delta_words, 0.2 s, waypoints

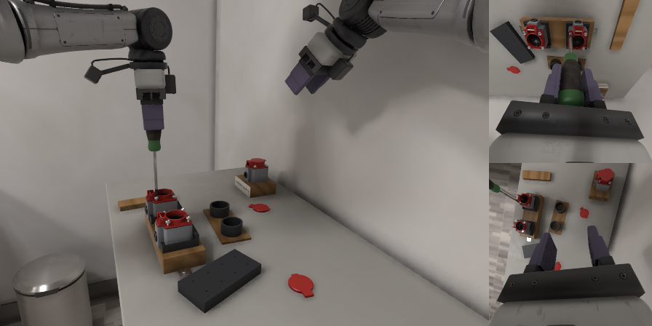R 121 26 643, -48 74 47, 70 -1 72, 50. L -181 114 618, 3 100 1, -29 0 96, 29. Base. Camera 372, 1 30 95, 100 -4 0

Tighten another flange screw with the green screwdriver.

R right 0 tipaway 0 L right 1 down 8 cw 7 close 29 B500500501
